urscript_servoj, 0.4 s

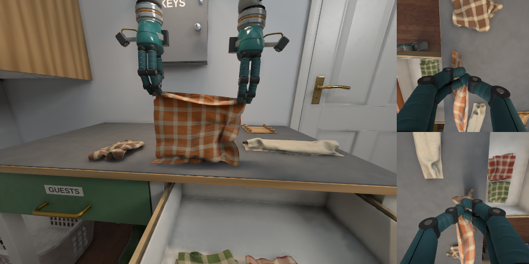R joints 119 46 -76 77 -80 94 58, 575 -76 357, 3 1 -100, -100 1 -3, 0, tips 0 -5 146, 12 5 147, -12 5 148. L joints 123 58 -83 83 -75 91 52, 571 155 375, 3 0 -100, 100 0 3, 0, tips 0 4 142, 12 -4 143, -12 -6 144. Torso joints 407. Base. Head 5 15. Camera 192 8 363, 96 8 -26, 9 -100 0
servoj([2.0812, 0.8011, -1.3189, 1.3421, -1.4029, 1.6385, 1.0165]) # right
rq_move(255) # right
set_thumb([0.000, -0.005, 0.146]) # right
set_index([0.012, 0.005, 0.147]) # right
set_middle([-0.012, 0.005, 0.148]) # right
servoj([2.1528, 1.0115, -1.4499, 1.4448, -1.3068, 1.5965, 0.8990]) # left
rq_move(255) # left
set_thumb([0.000, 0.004, 0.142]) # left
set_index([0.012, -0.004, 0.143]) # left
set_middle([-0.012, -0.006, 0.144]) # left
set_torso([0.407])
set_base([0.000, 0.000, 0.0000])
set_head([0.0874, 0.2605])

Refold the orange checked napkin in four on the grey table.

servoj([2.0567, 0.7597, -1.3347, 1.2474, -1.4502, 1.5931, 0.9518]) # right
set_thumb([0.000, 0.021, 0.130]) # right
set_index([0.012, -0.016, 0.135]) # right
set_middle([-0.012, -0.018, 0.135]) # right
servoj([2.1199, 0.9621, -1.4601, 1.3493, -1.3531, 1.5539, 0.8429]) # left
set_thumb([0.000, -0.012, 0.132]) # left
set_index([0.012, 0.008, 0.138]) # left
set_middle([-0.012, 0.007, 0.137]) # left
